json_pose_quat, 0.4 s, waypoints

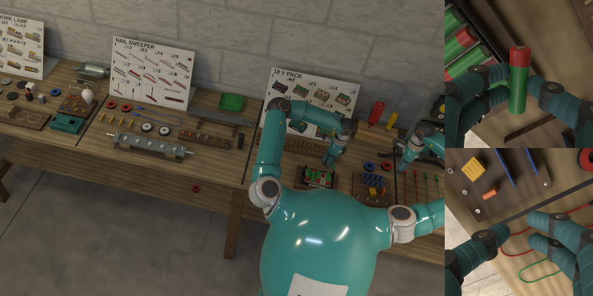R 424 -300 166, 0 0 -100, 91 -41 0, 15, tips 0 -17 145, 12 16 147, -12 16 147. L 440 -25 90, 0 0 -100, 80 -60 0, 13, tips 0 15 145, 12 -15 146, -12 -15 146. Base. Camera -785 262 1485, 64 11 -76, 23 -97 6
{"right": {"position": [0.424, -0.300, 0.166], "rotation": [0.001, 0.840, 0.543, 0.000], "gripper": 0.015, "thumb": [0.000, -0.017, 0.145], "index": [0.012, 0.016, 0.147], "middle": [-0.012, 0.016, 0.147]}, "left": {"position": [0.440, -0.025, 0.090], "rotation": [0.001, -0.895, -0.445, 0.001], "gripper": 0.013, "thumb": [0.000, 0.015, 0.145], "index": [0.012, -0.015, 0.146], "middle": [-0.012, -0.015, 0.146]}, "base": [0.000, 0.000, 0.000]}

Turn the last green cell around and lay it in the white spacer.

{"right": {"index": [0.012, 0.015, 0.147], "middle": [-0.012, 0.015, 0.147]}, "left": {"position": [0.398, -0.012, 0.095], "rotation": [0.003, -0.995, -0.098, 0.002], "gripper": 0.000, "thumb": [0.000, 0.009, 0.142], "index": [0.012, -0.010, 0.145], "middle": [-0.012, -0.011, 0.144]}}
